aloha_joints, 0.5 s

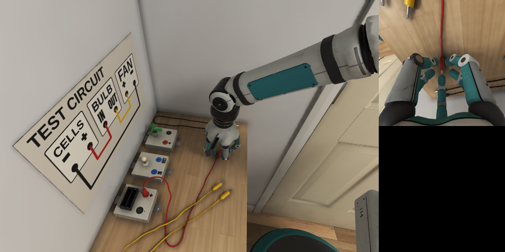R joints 8 25 105 -7 49 50, 573 -97 893, 0 -9 -100, 59 -80 7, 34, tips 0 -25 146, 23 -8 146, 15 20 146, -15 20 147, -23 -8 146. Torso joints 602. Camera 464 326 1452, 33 -61 -72, -88 -47 -1
[0.146, 0.428, 1.840, -0.116, 0.864, 0.868, 0.21, 0.000, -0.025, 0.146, 0.023, -0.008, 0.146, 0.015, 0.020, 0.146, -0.015, 0.020, 0.147, -0.023, -0.008, 0.146, 0.602]

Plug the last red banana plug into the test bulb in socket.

[0.145, 0.460, 1.848, -0.121, 0.823, 0.875, 0.21, 0.000, -0.025, 0.146, 0.023, -0.008, 0.146, 0.014, 0.020, 0.146, -0.014, 0.020, 0.146, -0.023, -0.008, 0.146, 0.602]
